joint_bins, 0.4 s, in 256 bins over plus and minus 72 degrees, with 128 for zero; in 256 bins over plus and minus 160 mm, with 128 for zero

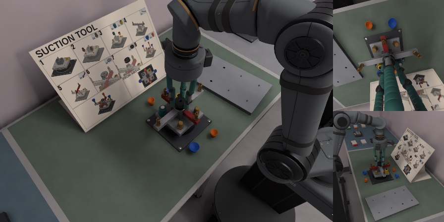R joints 35 50 11 100 -23 82 131, 217 -410 123, 0 0 -100, 86 50 0, 35. Torso joints 675. Camera 550 -136 675, -41 -41 -82, -71 70 0

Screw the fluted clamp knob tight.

128 128 128 128 128 128 128 99 128
